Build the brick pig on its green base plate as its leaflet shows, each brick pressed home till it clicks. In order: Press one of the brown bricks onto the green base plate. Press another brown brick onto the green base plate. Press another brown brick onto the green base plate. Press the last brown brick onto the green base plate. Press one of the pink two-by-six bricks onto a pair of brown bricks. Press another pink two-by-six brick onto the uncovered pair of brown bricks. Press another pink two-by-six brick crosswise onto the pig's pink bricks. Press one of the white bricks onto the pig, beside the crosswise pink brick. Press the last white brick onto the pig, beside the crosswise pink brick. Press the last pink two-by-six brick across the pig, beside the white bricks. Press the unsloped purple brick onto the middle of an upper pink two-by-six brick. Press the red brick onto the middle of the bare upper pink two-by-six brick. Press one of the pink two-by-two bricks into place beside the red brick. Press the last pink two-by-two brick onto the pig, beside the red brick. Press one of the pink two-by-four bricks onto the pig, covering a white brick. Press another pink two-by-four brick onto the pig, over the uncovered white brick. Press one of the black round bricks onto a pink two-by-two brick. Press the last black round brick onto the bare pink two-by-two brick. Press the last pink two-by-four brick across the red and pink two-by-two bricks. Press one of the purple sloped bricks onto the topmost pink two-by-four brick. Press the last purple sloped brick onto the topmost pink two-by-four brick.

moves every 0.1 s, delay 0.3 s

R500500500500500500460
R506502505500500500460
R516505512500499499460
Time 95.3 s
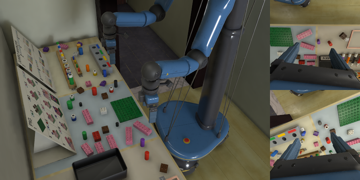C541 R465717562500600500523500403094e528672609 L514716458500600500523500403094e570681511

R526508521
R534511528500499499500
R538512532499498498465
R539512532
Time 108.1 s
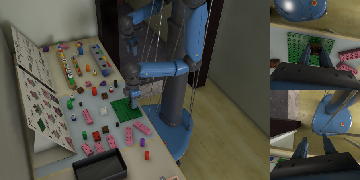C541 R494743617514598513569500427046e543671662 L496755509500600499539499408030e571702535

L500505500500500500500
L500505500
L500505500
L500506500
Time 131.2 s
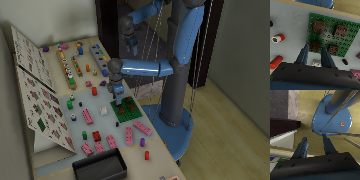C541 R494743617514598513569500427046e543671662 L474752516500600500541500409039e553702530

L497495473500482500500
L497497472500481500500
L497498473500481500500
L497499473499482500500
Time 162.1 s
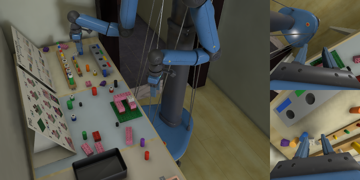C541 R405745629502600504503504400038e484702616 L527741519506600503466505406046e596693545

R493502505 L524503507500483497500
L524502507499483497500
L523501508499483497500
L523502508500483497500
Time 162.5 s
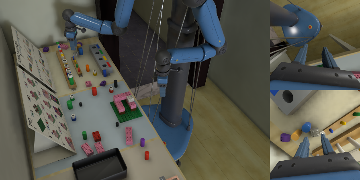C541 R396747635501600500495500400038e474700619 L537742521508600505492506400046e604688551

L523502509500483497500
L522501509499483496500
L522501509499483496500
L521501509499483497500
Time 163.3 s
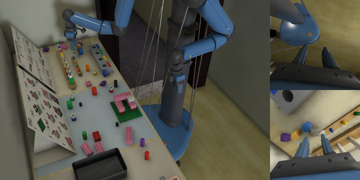C541 R396747635500600500495500400038e474700619 L556743529514599509543502410046e616675564

L504500502500497499500
hold
L500500500
hold
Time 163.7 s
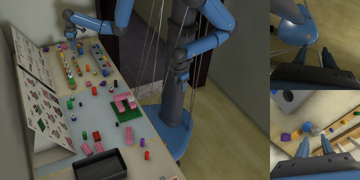C541 R396747635500600500495500400038e474700619 L561743532516598510554500416046e619670567

R500502500
R500510499
R499519498
R499523499
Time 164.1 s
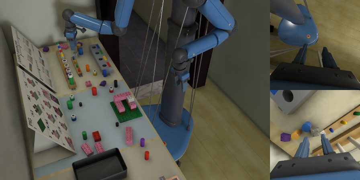C541 R396747635500600500495500400038e474700619 L561743532516598511555500416046e618670568

R500523500500500501462
R500517500
R500510500 L500500500
R500504500
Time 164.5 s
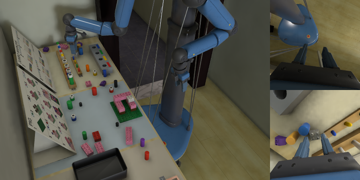C541 R396755635500600500495500400038e474701619 L561743532516598511555500416046e618670568

hold
hold
hold
hold
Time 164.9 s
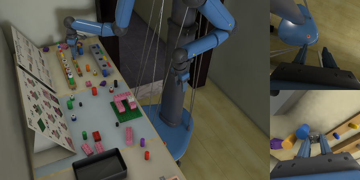C541 R396759635500600500495500400030e474701619 L561743532516598511555500416046e618670568

R500491500
R500481500
R500475500
R501475497500499499500
R502475480500493499500
R504476462501486499500
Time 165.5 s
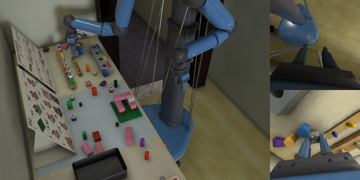C541 R396755635500600500495500400030e475701619 L561743532516598511555500416046e618670568

R506480453502482498500
R507485451501482498500
R509491451500482499500
R511495451500481500500
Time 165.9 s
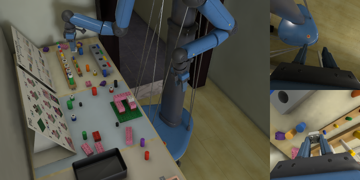C541 R397744626500600501506501400030e475701617 L561743532516598510555500416046e618670568

R513498452500481500500
R516500452500482500500
R519500453499482500500
R520500454499482500500
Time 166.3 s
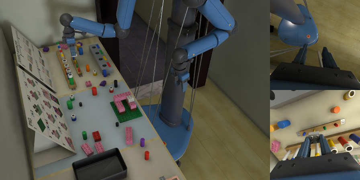C541 R402740605501600503533503406030e478701613 L561743532516598511555500416046e618670568

R522500456499482500500
R523500457499481500500
R524500459499481500500
R524500459499482499500
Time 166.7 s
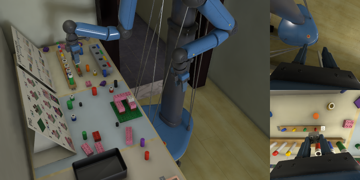C541 R410739584500600504558503419030e482702611 L561743532516598511555500416046e618670568

R525499460499482499500
R526498460499481500500
R527498461499481500500
R528498462498482499500
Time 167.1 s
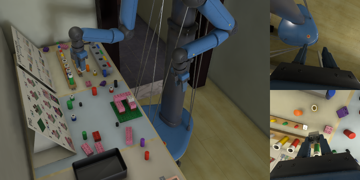C541 R421739566499600503578503438030e484702609 L561743532516598511555500416046e618670568

R528497462498482499500
R529497463499482500500
R530497464499482500500
R531496464499482499500
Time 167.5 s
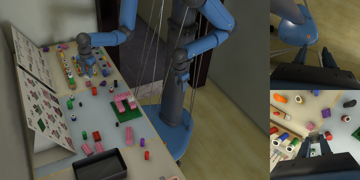C541 R433739549498600502593502462030e485702607 L561743532516598511555500416046e618670568

R533495465499482499500
R534496466499482500500
R535497467499482499500
R536498468500482499500
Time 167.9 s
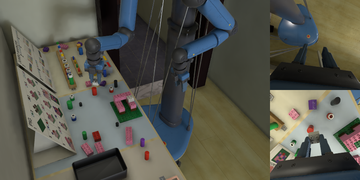C541 R447737534498600500599502489030e484701601 L561743532516598511555500416046e618670568

R536502470500483499500
R534505473500484499500
R528507479500487499500
R522508485500490499500
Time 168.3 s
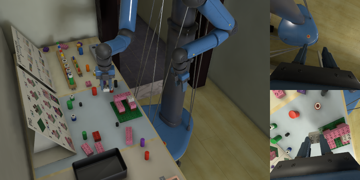C541 R463736519499600500599501517030e486699593 L561743532516598511555500416046e618670568

R515507490500494499500
R509505494500497500500
R504502498500498500500
hold
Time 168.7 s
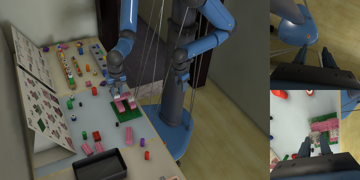C541 R476739510500600500593500537030e488698587 L561743532516598511555500416046e618670568

hold
hold
R499502499
R499505498
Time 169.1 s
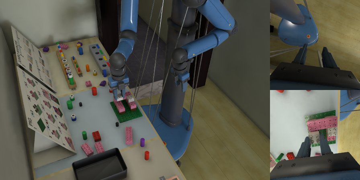C541 R478740509500600500592500540030e488698586 L561743532516598511555500416046e618670568

R500508498
R500510499
R500510500
R500509501
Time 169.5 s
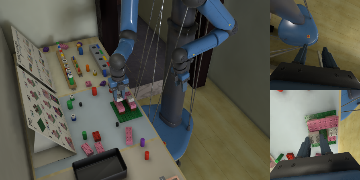C541 R478742508500600500592500540030e488697586 L561743532516598511555500416046e618670568

R500507501
R500506500
R500505500
R500505501
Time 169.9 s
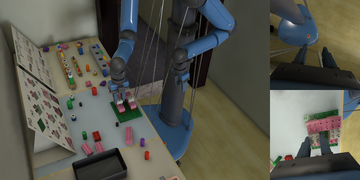C541 R478746508500600500592500540030e488698586 L561743532516598511555500416046e618670568

R500506501
R500509500
R500511500
R500512500
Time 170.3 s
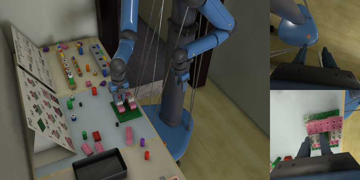C541 R478747508500600500592500540030e488698587 L561743532516598511555500416046e618670568

hold
hold
hold
R500507501500501500510 L490501492499496500500
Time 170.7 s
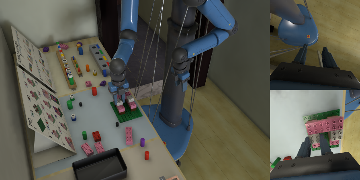C541 R478748508500600500592500540030e488698586 L561743533516598510555500416046e618670568

R500502501500501500509 L479503486498492501500
L468504477497488501500
R500499500500500500500 L462505470496485501500
R500487500 L460504466496484502500
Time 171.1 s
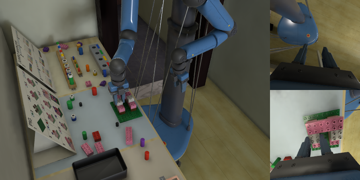C541 R478748508500600500592500539030e488698587 L559744530515598510558499419046e617672568

R500476504500501500507 L461504465496484502500
R499479521500506499500 L462504464496484502500
R497486540500512499500 L462503463497484502500
R497493550500515498500 L463502463497484502500
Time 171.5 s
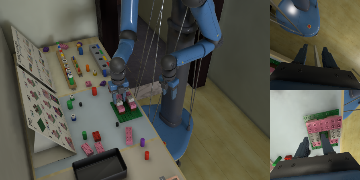C541 R478745508500600500592500539039e488698587 L542746517511599507575497434046e601686563

R499498552501515498500 L463502464497484502500
R500502552501515498500 L463502463497485502500
R501504551501515498500 L463502462497485502500
R502505551502515498500 L464503462498484502500
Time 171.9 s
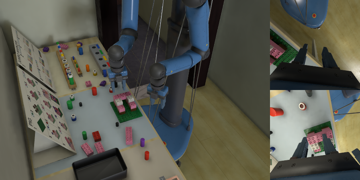C541 R477739525502600499597498522046e489701599 L526747500507600505589496454046e583697552

R503505550503515499500 L465503462498484502500
R504505551503515499500 L464504462498485502500
R505505551503515498500 L465506463498485502500
R506504551504515498500 L469507467498487502500
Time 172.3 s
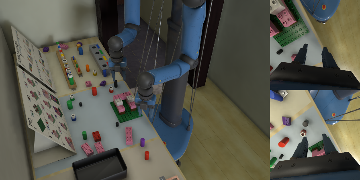C541 R477741548505600500600495499046e493702620 L511749483504600503597497477046e567702538

R508504550504515498500 L473508472498489502500
R510503550504516498500 L480507479499491501500
R511502550504516499500 L488505486499494501500
R513502550504516499500 L494502493
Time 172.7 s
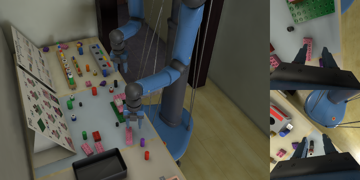C541 R478743570508600504597493476046e501699639 L496752467501600501600499498046e553702524

R515501550504516499500
R517500548505517500500 L500500501500500500500
R518500546505516500500
R518500540505515500500 L500500500
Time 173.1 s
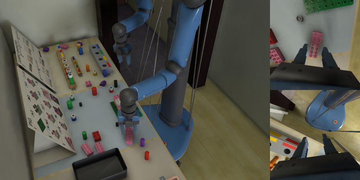C541 R483744592512599506588493453046e515690656 L492753462500600500600500506046e547701519

R517499533505513501500
R513499524504509501500
R509499516503506500500
R505500508
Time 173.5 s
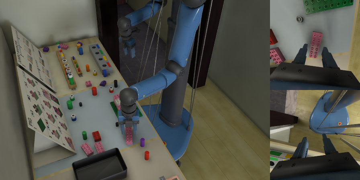C541 R491744611513599511574497433046e535676663 L492754462500600500600500506046e547701519

hold
hold
hold
L500510500
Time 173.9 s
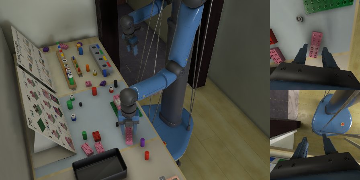C541 R494743617514598513569500427046e546670660 L492754462500600500600500506046e547701519

L501519500499500500460
L501517500499500500460
L500510500500500500460
hold
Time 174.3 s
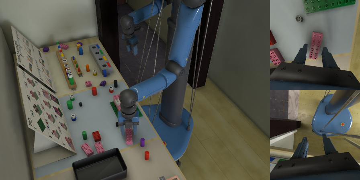C541 R494743617514598513569500427046e545670661 L492757462500600500600500506046e547701519

L500501500
L500500500500500500468
hold
hold
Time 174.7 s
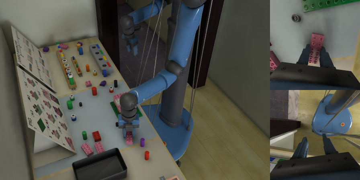C541 R494743617514598513569500427046e545670661 L492760462500600500600500506031e548701519

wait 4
L500490500
L500481502500501500500
L499477509500508500500
L498478516500515500500
L498482520500518500500
